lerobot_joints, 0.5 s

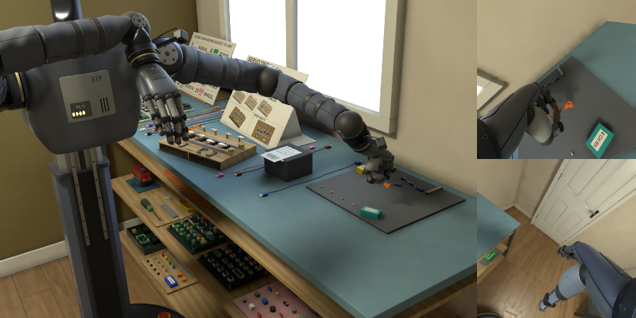R joints 113 8 -86 108 78 -96 99, 435 73 1168, 0 0 -100, 100 0 0, 96, tips 15 -12 123, 21 106 124, 4 106 125, -13 107 122, -28 104 102. L joints 29 70 -37 74 37 -77 92, 465 676 869, 0 0 -100, -4 -100 0, 0, tips 18 -36 106, 19 -55 107, 7 -44 65, -10 -42 57, -22 -41 52. Torso joints 727. Base. Camera 1409 -347 1544, -79 47 -40, 53 85 -5
{"right_j1.pos": 113.1, "right_j2.pos": 7.8, "right_j3.pos": -85.9, "right_j4.pos": 108.2, "right_j5.pos": 77.6, "right_j6.pos": -96.3, "right_j7.pos": 99.3, "right_grip.pos": 100, "right_thumb_x.pos": 14.9, "right_thumb_y.pos": -12.1, "right_thumb_z.pos": 123.1, "right_index_x.pos": 21.1, "right_index_y.pos": 105.7, "right_index_z.pos": 124.2, "right_middle_x.pos": 3.9, "right_middle_y.pos": 106.3, "right_middle_z.pos": 125.3, "right_ring_x.pos": -12.6, "right_ring_y.pos": 106.7, "right_ring_z.pos": 121.6, "right_little_x.pos": -28.2, "right_little_y.pos": 104.4, "right_little_z.pos": 102.2, "left_j1.pos": 28.8, "left_j2.pos": 70.2, "left_j3.pos": -36.8, "left_j4.pos": 73.8, "left_j5.pos": 37.0, "left_j6.pos": -77.5, "left_j7.pos": 91.7, "left_grip.pos": 0, "left_thumb_x.pos": 17.6, "left_thumb_y.pos": -36.0, "left_thumb_z.pos": 105.7, "left_index_x.pos": 18.9, "left_index_y.pos": -55.4, "left_index_z.pos": 107.4, "left_middle_x.pos": 6.6, "left_middle_y.pos": -44.4, "left_middle_z.pos": 64.9, "left_ring_x.pos": -10.3, "left_ring_y.pos": -41.8, "left_ring_z.pos": 57.1, "left_little_x.pos": -21.6, "left_little_y.pos": -41.0, "left_little_z.pos": 51.9, "t1.pos": 726.8, "forward.pos": 0.0, "left.pos": 0.0, "turn_left.pos": 0.0}

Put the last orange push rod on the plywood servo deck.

{"right_j1.pos": 113.1, "right_j2.pos": 7.8, "right_j3.pos": -86.0, "right_j4.pos": 108.3, "right_j5.pos": 77.6, "right_j6.pos": -96.2, "right_j7.pos": 99.3, "right_grip.pos": 100, "right_thumb_x.pos": 14.9, "right_thumb_y.pos": -12.0, "right_thumb_z.pos": 123.1, "right_index_x.pos": 21.1, "right_index_y.pos": 105.6, "right_index_z.pos": 124.3, "right_middle_x.pos": 3.9, "right_middle_y.pos": 106.3, "right_middle_z.pos": 125.3, "right_ring_x.pos": -12.6, "right_ring_y.pos": 106.7, "right_ring_z.pos": 121.6, "right_little_x.pos": -28.2, "right_little_y.pos": 104.3, "right_little_z.pos": 102.2, "left_j1.pos": 13.9, "left_j2.pos": 92.5, "left_j3.pos": -38.4, "left_j4.pos": 90.7, "left_j5.pos": 53.0, "left_j6.pos": -49.0, "left_j7.pos": 75.7, "left_grip.pos": 0, "left_thumb_x.pos": 18.4, "left_thumb_y.pos": -39.1, "left_thumb_z.pos": 104.0, "left_index_x.pos": 19.7, "left_index_y.pos": -52.9, "left_index_z.pos": 106.2, "left_middle_x.pos": 6.6, "left_middle_y.pos": -44.4, "left_middle_z.pos": 64.8, "left_ring_x.pos": -10.5, "left_ring_y.pos": -42.1, "left_ring_z.pos": 56.9, "left_little_x.pos": -21.3, "left_little_y.pos": -41.0, "left_little_z.pos": 51.8, "t1.pos": 726.8, "forward.pos": 0.0, "left.pos": 0.0, "turn_left.pos": 0.0}
